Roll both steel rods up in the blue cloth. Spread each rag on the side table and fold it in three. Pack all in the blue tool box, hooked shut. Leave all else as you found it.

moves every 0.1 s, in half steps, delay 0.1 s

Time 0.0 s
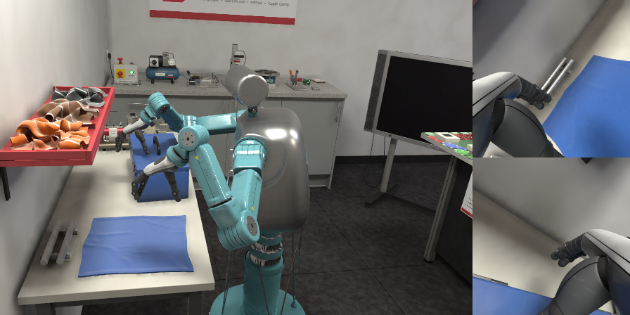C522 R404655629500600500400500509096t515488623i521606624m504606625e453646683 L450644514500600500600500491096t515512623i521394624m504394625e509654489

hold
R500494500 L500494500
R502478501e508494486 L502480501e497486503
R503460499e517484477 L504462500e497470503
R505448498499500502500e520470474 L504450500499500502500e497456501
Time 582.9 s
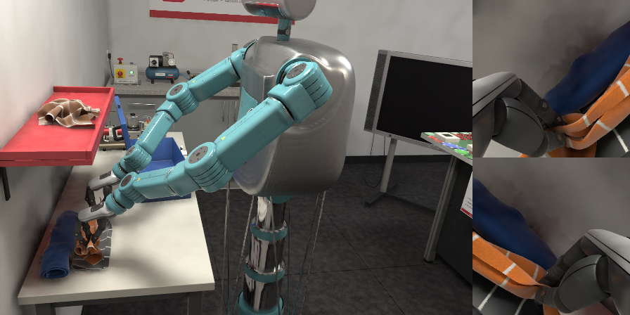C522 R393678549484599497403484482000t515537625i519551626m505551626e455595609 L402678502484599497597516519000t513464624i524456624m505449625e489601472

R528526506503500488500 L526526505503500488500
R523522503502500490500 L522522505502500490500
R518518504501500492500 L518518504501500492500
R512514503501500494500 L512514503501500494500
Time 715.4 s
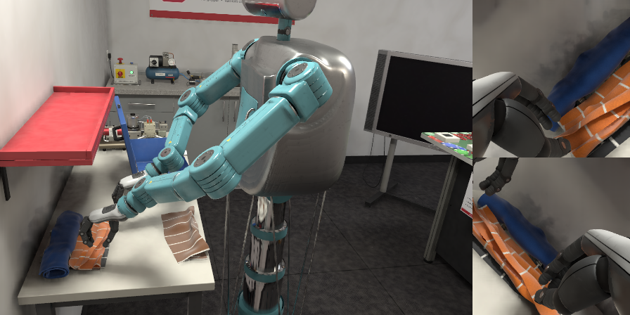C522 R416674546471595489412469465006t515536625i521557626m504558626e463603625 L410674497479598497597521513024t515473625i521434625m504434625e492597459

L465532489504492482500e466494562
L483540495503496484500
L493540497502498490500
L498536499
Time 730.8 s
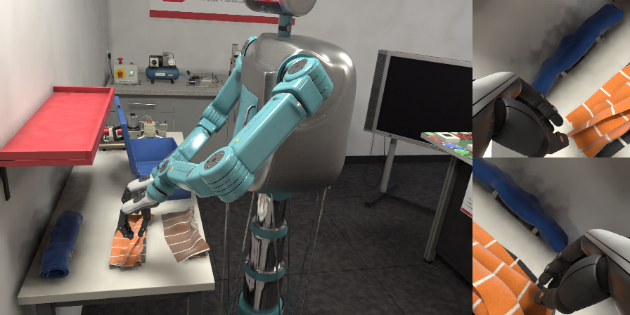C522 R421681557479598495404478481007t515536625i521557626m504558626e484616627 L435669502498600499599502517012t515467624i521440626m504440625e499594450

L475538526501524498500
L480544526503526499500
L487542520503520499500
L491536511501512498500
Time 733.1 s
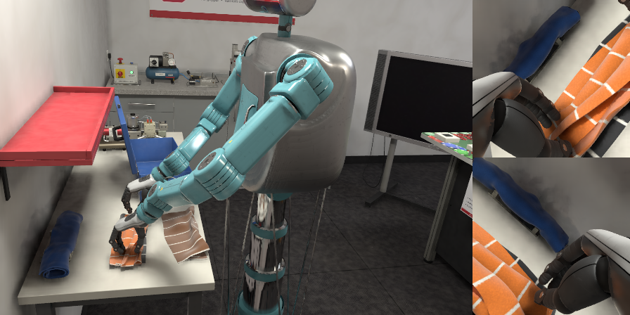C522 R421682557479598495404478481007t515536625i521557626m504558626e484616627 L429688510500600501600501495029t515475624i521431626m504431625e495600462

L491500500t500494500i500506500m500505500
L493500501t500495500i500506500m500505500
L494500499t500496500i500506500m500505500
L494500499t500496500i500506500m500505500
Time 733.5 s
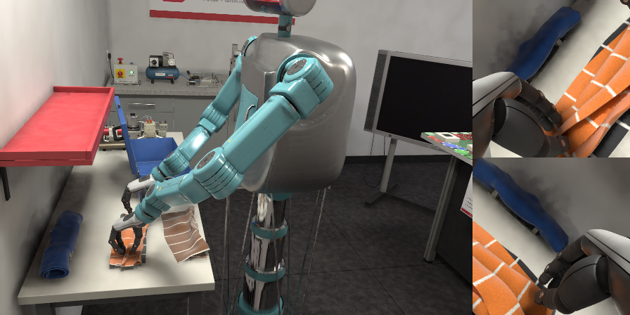C522 R421682557479598495404478481007t515536625i521557626m504558626e484616627 L427688510500600501600500495016t515469625i521438626m504437625e494600463

L494500499t500495500i500507500m500505500
L493500501t500495500i500507500m500505500
Lt500495500i500507499m500505500
L497500501t500495500i500508498m500505500
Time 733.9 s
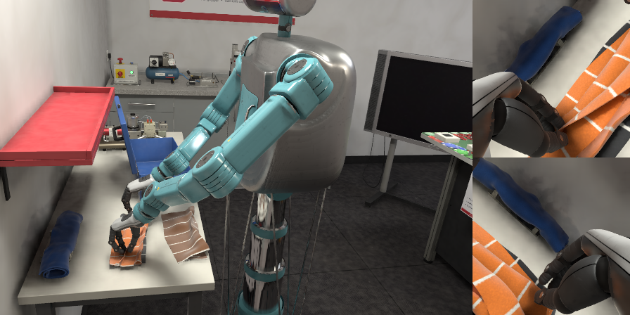C522 R421682557479598495404478481007t515536625i521557626m504558626e484616627 L426688510500600501600500495004t515464625i521446626m504443625e494600464

L498500499t500495500m500506500
Lt500493500m500506500
Lt500497499i499503499m500507499
Lt500492497i499505498m501503498
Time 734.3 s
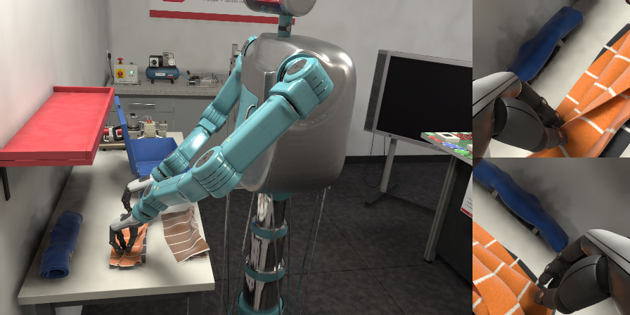C522 R421682557479598495404478481007t515536625i521557626m504558626e484616627 L426688510500600501600500495000t515462626i522449626m504448626e494600464

Lt501487496i499509497m501504497
Lt501483494i499510496m501504497
Lt501483495
hold
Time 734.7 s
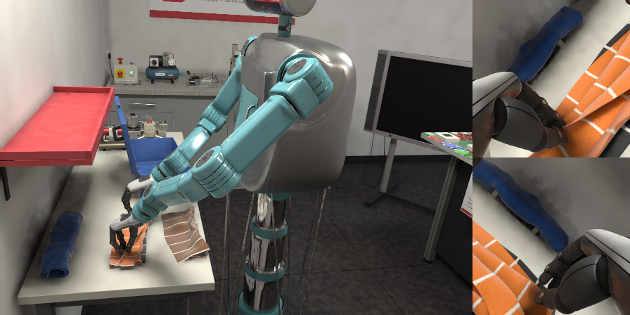C522 R421682557479598495404478481007t515536625i521557626m504558626e484616627 L426688510500600501600501495000t515462626i522449626m504449626e494600464

hold
L502494501499500502500t501480493i498513495m500506497
L504486500498500504500t502479492i498514494
L508480501499498506500
L513476501499496506500
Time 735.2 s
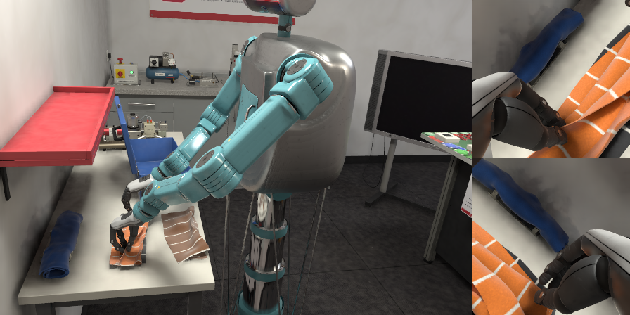C522 R421682557479598495404478481007t515536625i521557626m504558626e484616627 L426686510498600500600502495000t515461626i522449626m504449626e494600463

L517474501500496511500m501507496
L522476501501496513500
L525482502500494515500
L527486503500494515500m500507497
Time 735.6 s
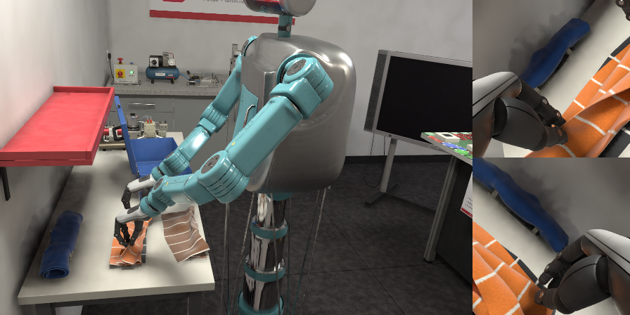C522 R421682557479598495404478481007t515536625i521557626m504558626e484616627 L429681510491600500600509497000t516461626i524449626m504449626e498601458

L529494504500494515500e526514490
L530500502500494515500
L531504505500494515500
L531504505500494515500
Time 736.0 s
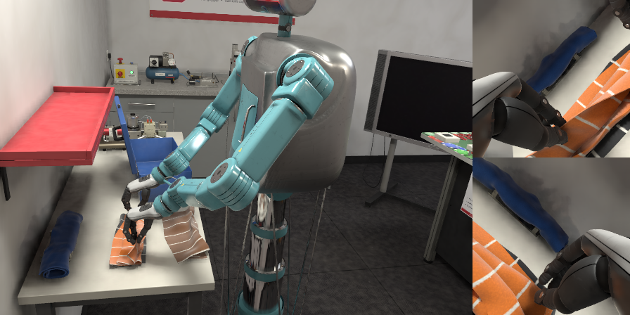C522 R421682557479598495404478481007t515536625i521557626m504558626e484616627 L434679511481598499598519501000t516461626i524449626m503449626e504604456

L531508503500494515500
L530512502500494515500
L525516502499496513500
L521516503498496510500
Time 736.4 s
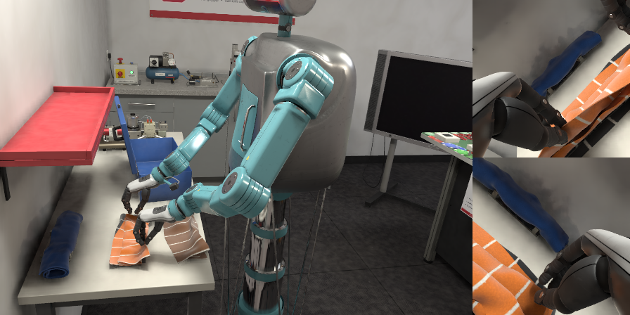C522 R421682557479598495404478481007t515536625i521557626m504558626e484616627 L440680511470595498595530506000t516461626i524449626m503450626e511609457

L514512502499498508500
L508508501499498506500
hold
L502502501
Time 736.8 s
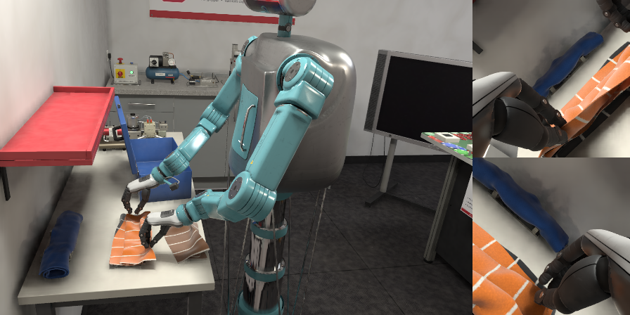C522 R421682557479598495404478481007t515536625i521557626m504558626e484616627 L444683512463593497593537508000t516461626i524449626m503450626e514611458

hold
hold
L496500498
L492500499501500503500
L489500500500502504500
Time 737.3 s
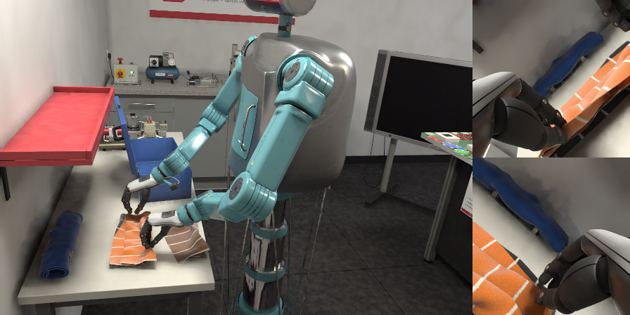C522 R421682557479598495404478481007t515536625i521557626m504558626e484616627 L444683512463593496592537508000t516461626i524449626m503450626e514612459

L487502499500502504500
L484502497499502506500e489498504
L482502496499502506500
L486502498500502504500
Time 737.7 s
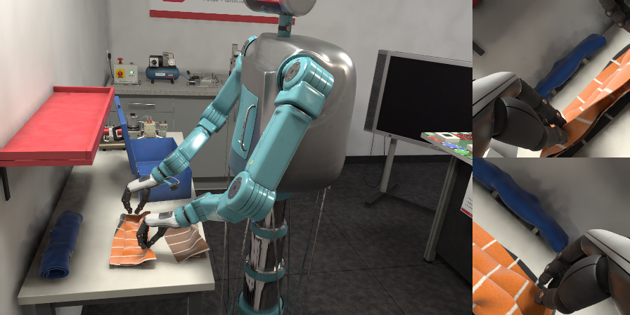C522 R421682557479598495404478481007t515536625i521557626m504558626e484616627 L441683511460591497591541507000t516461626i524449626m503450626e513612459

L488502497500500504500
L492500499
L494500499
hold
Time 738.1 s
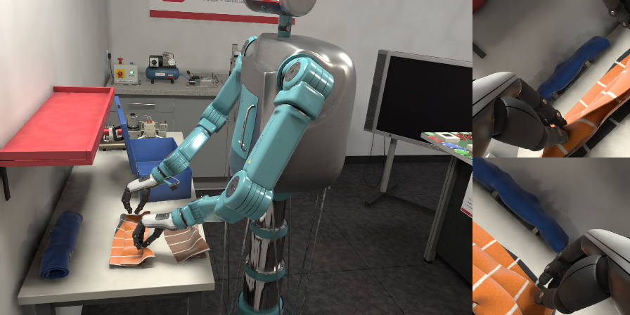C522 R421682557479598495404478481007t515536625i521557626m504558626e484616627 L438684511457590497590543506000t516461626i524449626m503450626e512612460

L498500499
hold
hold
L500496500501500498500
L500490500500500496500
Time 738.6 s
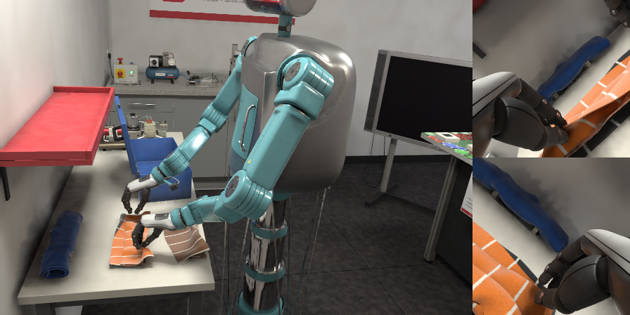C522 R421682557479598495404478481007t515536625i521557626m504558626e484616627 L438684511457590497590543506000t516461626i524449626m503450626e512612460

L496482500500500491500
L492478499501500487500
L490478498502500486500
L490478498500500485500
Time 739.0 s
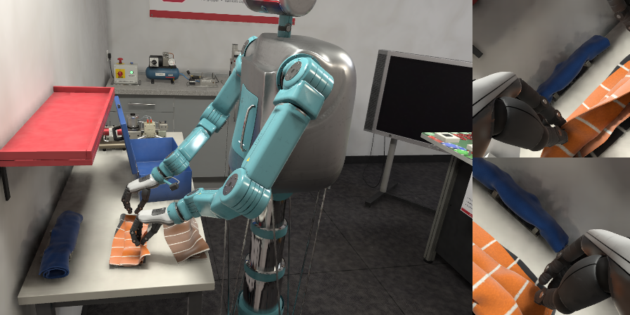C522 R421682557479598495404478481007t515536625i521557626m504558626e484616627 L437680511463593498593537507000t516461626i524449626m503450626e511610458

L487478499501500483500
L486478498501500483500
L481480498501500483500
L478482499500500485500
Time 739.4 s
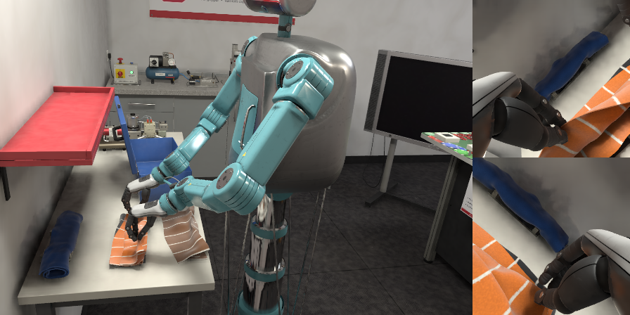C522 R421682557479598495404478481007t515536625i521557626m504558626e484616627 L434676510475597498596525507000t516461626i524449626m503450626e507606456

L478486499502502486500e472476499
L483490499503500488500e477478498
L487492499501500492500
L492496499500500496500
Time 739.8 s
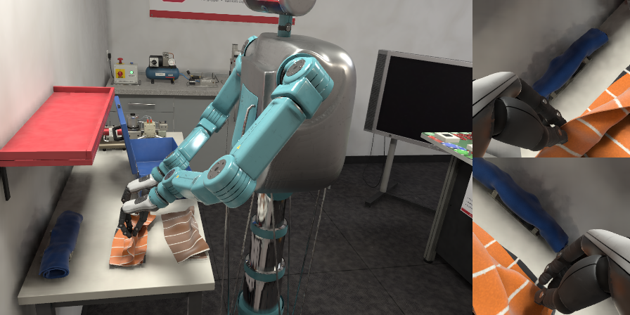C522 R421682557479598495404478481007t515536625i521557626m504558626e484615627 L431673510484599499598516507000t516461625i524449626m503449626e501601456

hold
hold
hold
hold
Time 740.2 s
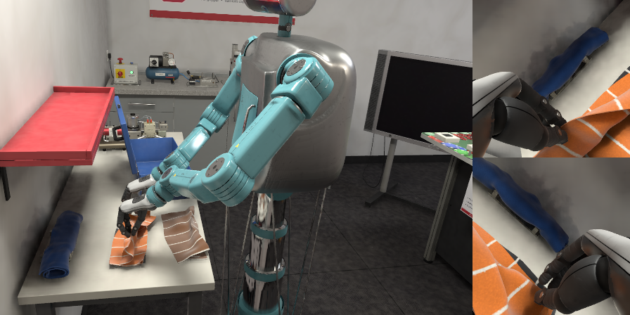C522 R421682557479598495404478481007t515536625i521557626m504558626e484616627 L430673510485599499599515507000t516461625i524449626m503449626e500600456

L496494500499500497500
L491486500501500494500
L487480501501500492500
L484478502500500489500
L478478501500500489500
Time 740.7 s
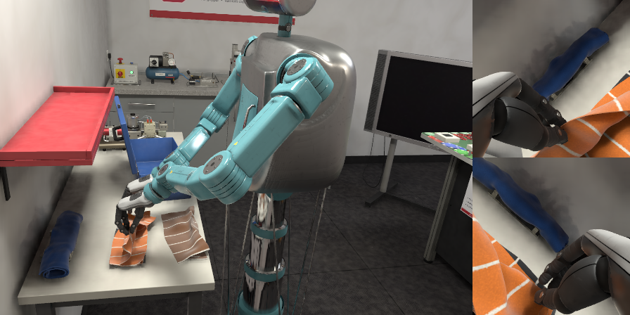C522 R421682557479598495404478481007t515536625i521557626m504558626e484616627 L429671510488599499599512507000t516461625i524449626m503449626e498599456

L472482499501500487500
L468490499500500489500
L468496499501500492500
L468500499501500494500
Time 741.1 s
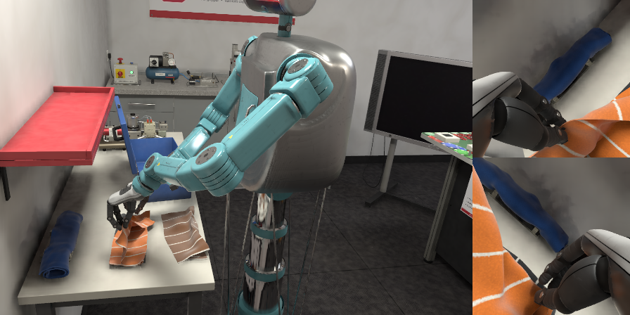C522 R421682557479598495404478481007t515536625i521557626m504558626e484616627 L423667510497600500600503507000t516461625i524449626m503449626e493595458

L466502498500500496500
L470508500
L474514499
L481518498
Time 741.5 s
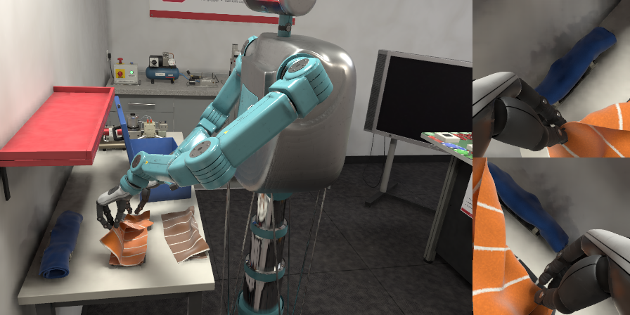C522 R421682557479598495404478481007t515536625i521557626m504558626e484616627 L417668510501600500600499507000t516461625i524449626m503449626e489594462

L485518500
L489516500
L494512499
hold
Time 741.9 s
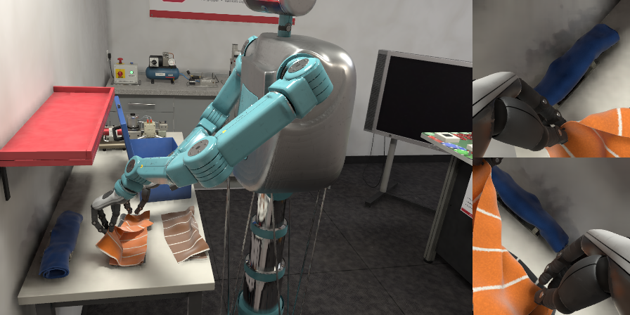C522 R421682557479598495404478481007t515536625i521557626m504558626e484616627 L413671510501600500600499507000t516461625i524449626m503449626e488595466

hold
hold
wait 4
L494502499
L488506497e490494509
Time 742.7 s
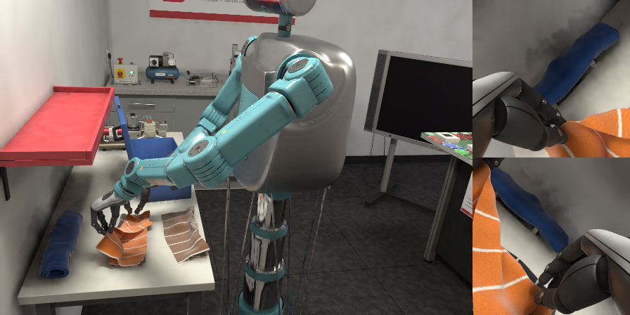C522 R421682557479598495404478481007t515536625i521557626m504558626e484616627 L413672510500600500600500507000t516461625i524449626m503449626e488595467

L482508496
L477512497
L477516497
L480518496
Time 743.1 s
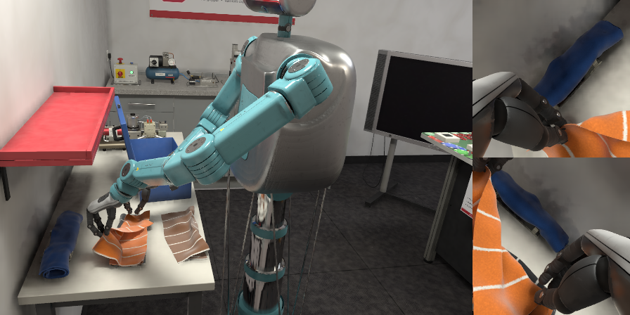C522 R421682557479598495404478481007t515536625i521557626m504558626e484616627 L409674509500600500600500507000t516461625i524449626m503449626e486594470

L489522495
L495522498
L498522499
L499520502
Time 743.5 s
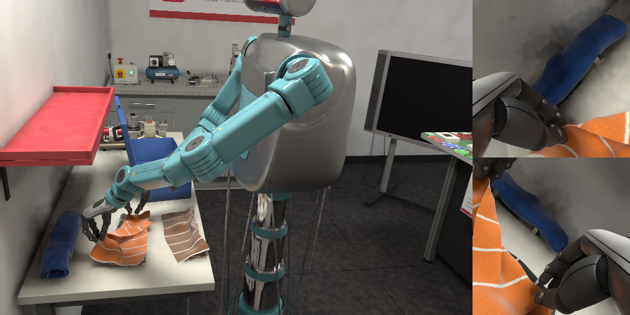C522 R421682557479598495404478481007t515536625i521557626m504558626e484616627 L407678508500600500600500507000t516461625i524449626m503449626e486596475

L500516500
L500510500
hold
hold
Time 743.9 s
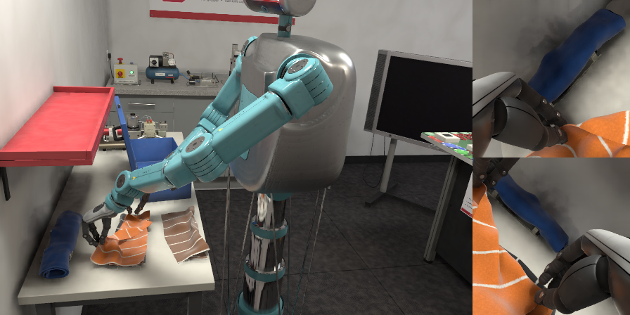C522 R421682557479598495404478481007t515536625i521557626m504558626e484616627 L407681508500600500600500507000t516461625i524449626m503449626e486597478

hold
hold
L500492500
L500484500
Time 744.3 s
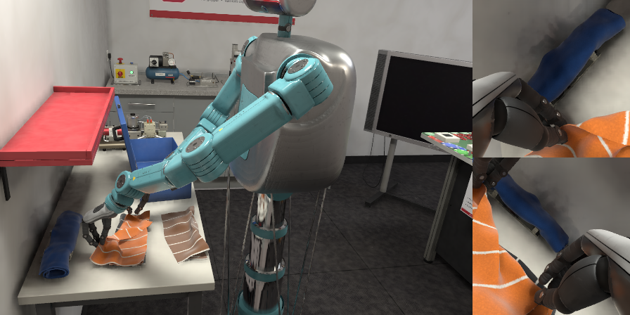C522 R421682557479598495404478481007t515536625i521557626m504558626e484616627 L407681508500600500600500507000t516461625i524449626m503449626e486597478

L501474498
L504470500499500502500
L511468500
L519470502501500503500
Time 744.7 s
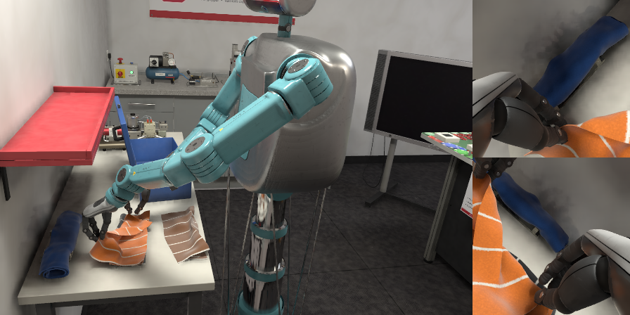C522 R421682557479598495404478481007t515536625i521557626m504558626e484616627 L407676508499600500600501507000t516461625i524449626m503449626e486596473

L527474503500500504500
L537482505499500506500e517498462
L541492505499500506500
L542498503500500509500
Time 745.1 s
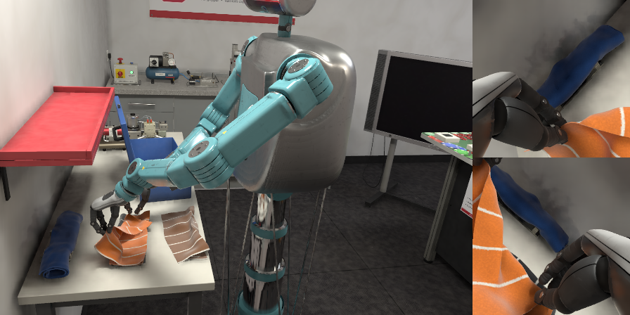C522 R421682557479598495404478481007t515536625i521557626m504558626e484616627 L413671509495600499600505507000t516461625i524449626m503449626e489595465

L543504501500500511500
L542504503499500513500
L541508505499500513500
L540512504498500514500
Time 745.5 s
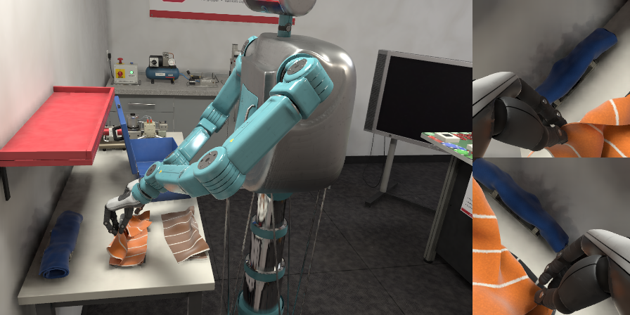C522 R421682557479598495404478481007t515536625i521557626m504558626e484616627 L422671509487599499599513507000t516461625i524449626m503449626e495598459

L533516504498500514500
L527516503499500513500
L519514502500500509500
L511510500499500506500
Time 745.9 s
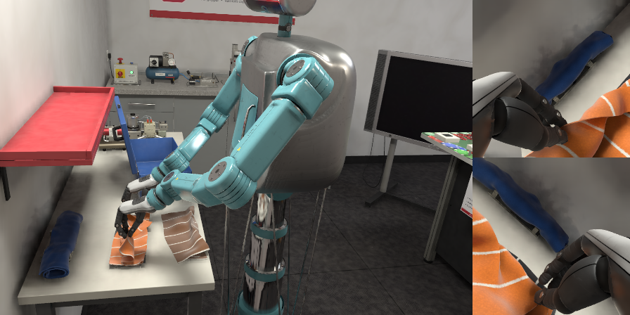C522 R421682557479598495404478481007t515536625i521557626m504558626e484616627 L428674510477597498597523507000t516461625i524449626m503450626e502603458

L504504502
Le496496498
hold
hold
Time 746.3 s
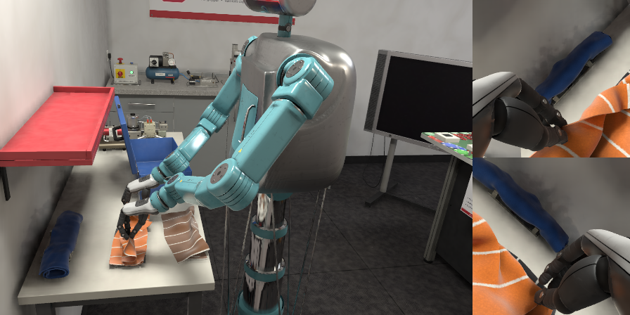C522 R421682557479598495404478481007t515536625i521557626m504558626e484616627 L429675510476597498597525507000t516461625i524449626m503450626e503604458

hold
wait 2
R504494502499500502500t500496500i500504500m500504500 L505496498
R507486503500498504500t500491500i500510500m500510500 L510492498501502498500
R515478505499496506500t500487500i500514500m500513500 L514488498
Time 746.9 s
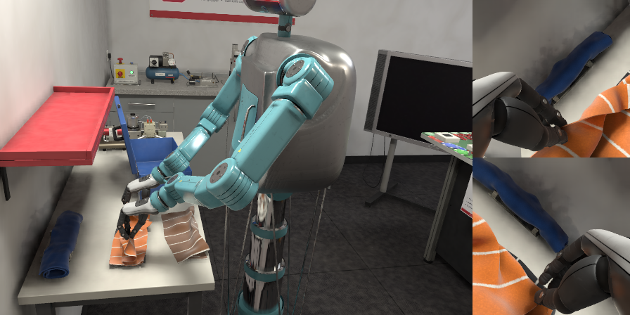C522 R421681557478597495404478481008t515535625i521558626m504558626e484616628 L429675510476597498597524507000t516461625i524449626m503450626e503604457

R520472504499496508500m500511500 L519484497502504496500
R523474502499496508500 L523484497502504496500
R527480499500494511500 L523484497502504496500
R532490497500492511500 L521488496500504496500
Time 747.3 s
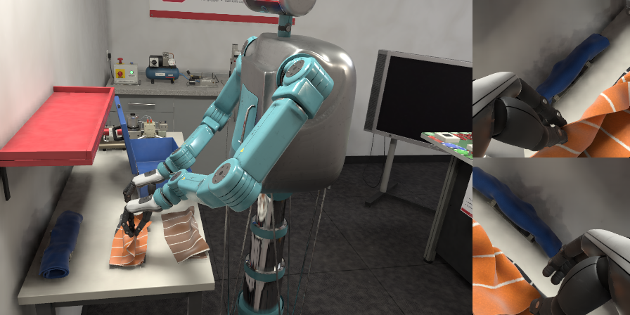C522 R425676558473596493406472479033t515523625i521571626m504571626e487615632 L433672510478597499597522504000t516461625i524449626m503450626e504602453

R535498496498492510500 L519488495500506496500
R534502491496492509500 L519490495500506496500
R536504487496492509500 L519492497500504496500
R532502486499492508500 L516494498500504496500
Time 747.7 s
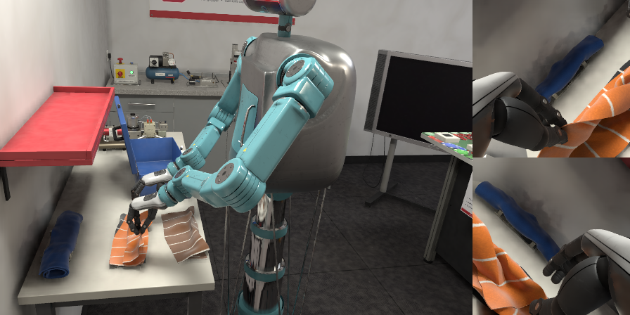C522 R431675557467594490410465474035t515522625i521572626m504572626e491617635 L438669509480598500598520501000t516461625i524449626m503450626e506601449

R528502486499494508500e511504500 L512496499
R520502489498496505500 L507496499501502498500
R514502493 L505498498
L503500499500502500500
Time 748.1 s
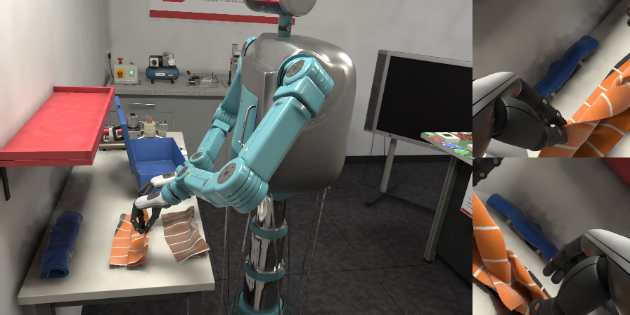C522 R437675554462592487413460471035t515522625i521572626m504572626e494618635 L441668509483598501598517499000t516461625i524449626m503450626e507600447

hold
hold
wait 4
R497500501
hold
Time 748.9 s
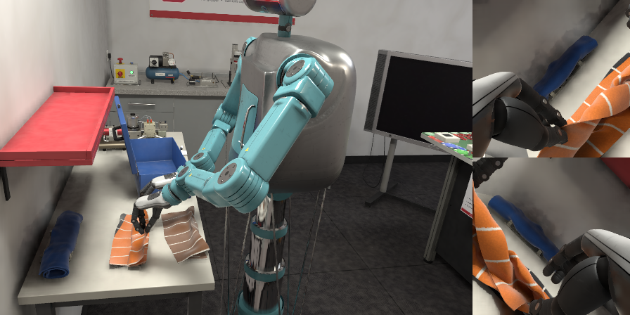C522 R438675553462592487413460471035t515522625i521572626m504572626e495618635 L441668508483598501598517498000t516461625i524449626m503450626e507599447

hold
hold
R503500499499500502500
R505500498498500504500
R506504496499502508500
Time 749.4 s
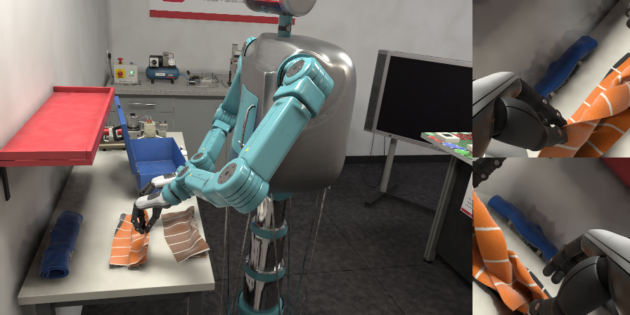C522 R438675554461591487413459471035t515522625i521572626m504572626e495618635 L441668508483598501598517498000t516461625i524449626m503450626e507599447

R507506494498504510500
R509508495498504510500
R509510495498504510500
R506512496497504512500
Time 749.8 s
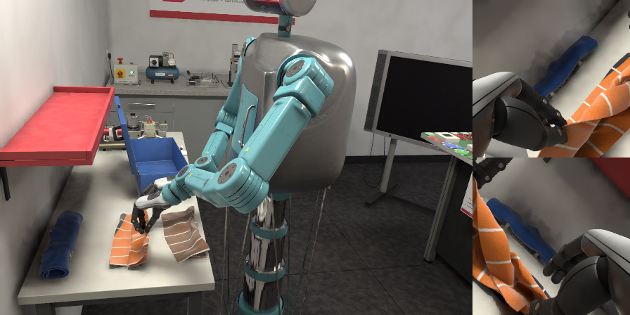C522 R439676553456589486416454473035t515522625i521572626m504572626e497619633 L441668508483598501598517498000t516461625i524449626m503450626e507599447

R504514495497504512500
R504516495495504511500
R502518496495504511500
R502522496498504510500
